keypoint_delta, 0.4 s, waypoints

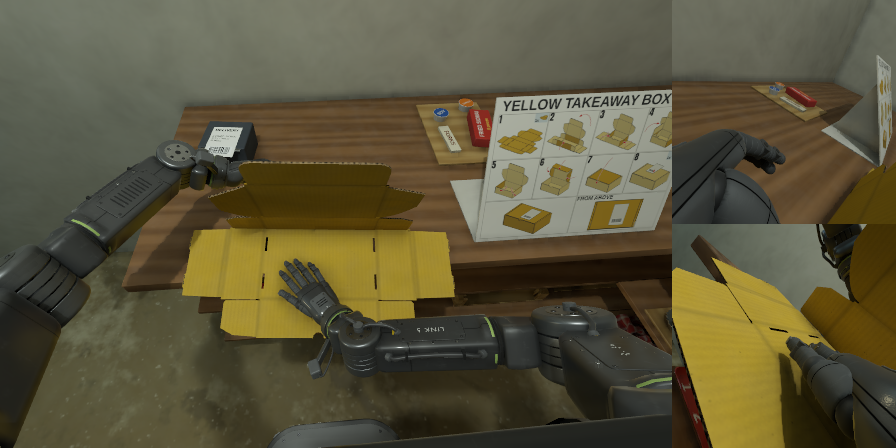R -64 643 267, -23 91 33, -56 -40 73, 27, tips 46 87 63, 24 121 79, 4 132 80, -14 126 77, -34 103 69. L -108 484 439, 75 51 -43, -48 -4 -88, 81, tips 16 10 104, 20 -89 104, 5 -90 105, -8 -33 56, -17 -32 51. Base. Head -5 53. Camera 1419, 0 80 60, 100 0 0

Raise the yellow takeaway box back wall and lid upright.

R497508509500500493516517473t500500500i498499502m502488513r500481517l499497505 L541514459434571524442573520t501509496i501501500m500500500r500500500l500500500 B499500500
